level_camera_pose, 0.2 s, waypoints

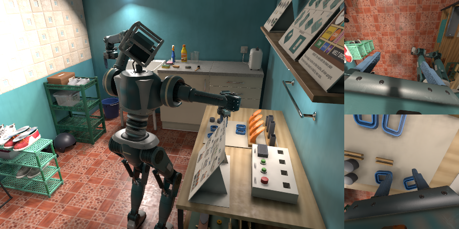R 336 776 1478, 1 100 -1, 19 -1 -98, 55. L -475 458 1847, 0 100 0, 87 0 -49, 110. Base. Camera 870, -1 43 90, 100 3 0
R584694619501600499519499402055 L381614712500600500587500451110 B500500500

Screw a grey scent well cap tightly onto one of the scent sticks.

R581694633501600499522499402057
